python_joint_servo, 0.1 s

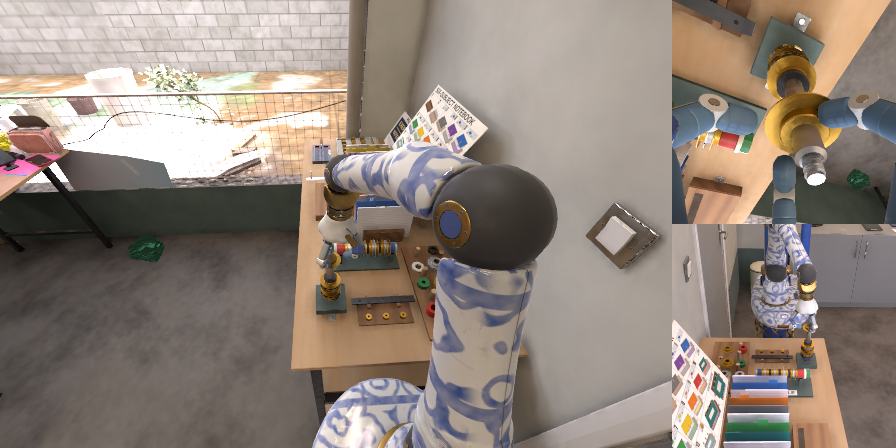R joints 8 19 27 102 -5 59 -65, 481 126 199, 1 7 -100, 8 99 7, 45, tips 0 -29 131, 31 17 134, -24 14 132. Torso joints 505. Base. Camera 22 147 735, 74 -4 -68, -5 -100 0
arm.servo_j([0.132, 0.326, 0.466, 1.786, -0.091, 1.038, -1.133])
arm.gripper.move(0.045)
arm.move_thumb(0.000, -0.029, 0.131)
arm.move_index(0.031, 0.017, 0.134)
arm.move_middle(-0.024, 0.014, 0.132)
torso.move(0.505)
base.move(0.000, 0.000, 0.000)

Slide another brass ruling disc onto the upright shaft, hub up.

arm.servo_j([0.245, 0.333, 0.497, 1.843, 0.056, 0.944, -1.296])
arm.gripper.move(0.031)
arm.move_thumb(0.000, -0.030, 0.132)
arm.move_index(0.024, 0.014, 0.131)
arm.move_middle(-0.025, 0.015, 0.133)
